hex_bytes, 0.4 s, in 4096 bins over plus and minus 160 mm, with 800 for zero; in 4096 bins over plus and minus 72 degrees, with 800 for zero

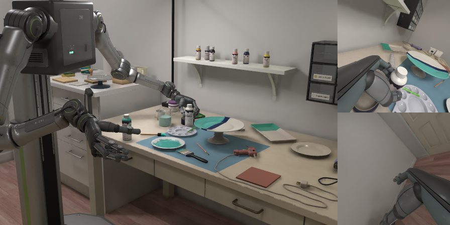R -114 378 1017, 97 20 -15, -19 18 -97, 114, tips 18 -13 147, 28 124 148, 8 125 149, -12 48 79, -26 46 71. L 127 602 2097, 7 61 -79, -100 0 -9, 40, tips 18 -25 148, 28 -82 149, 7 -84 149, -12 -50 67, -26 -50 61. Camera 682, 0 27 96, 100 0 0

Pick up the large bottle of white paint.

8236A18B68087997E12F48048B180B7FE73280E7FE74B7FF800800800800800800A1680065A800800800C638008008008008008008008008008057EA7FA800800800
